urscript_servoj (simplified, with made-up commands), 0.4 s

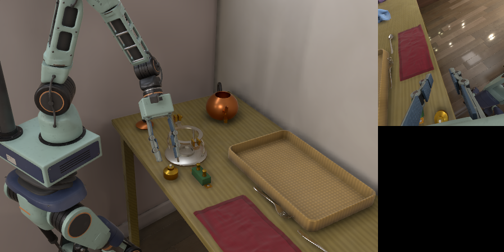R joints 50 12 17 142 -67 47 -37, 187 -314 185, -30 -55 -78, -87 49 -1, 48. Torso joints 361. Base. Camera -641 -1032 935, 68 52 -51, 61 -79 1
servoj([0.8677, 0.2074, 0.2959, 2.4834, -1.1617, 0.8162, -0.6495])
rq_move(167)
set_torso([0.361])
set_base([0.000, 0.000, 0.0000])

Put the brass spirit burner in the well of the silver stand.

servoj([0.8426, 0.3085, 0.4190, 2.4360, -1.0917, 0.7178, -0.6738])
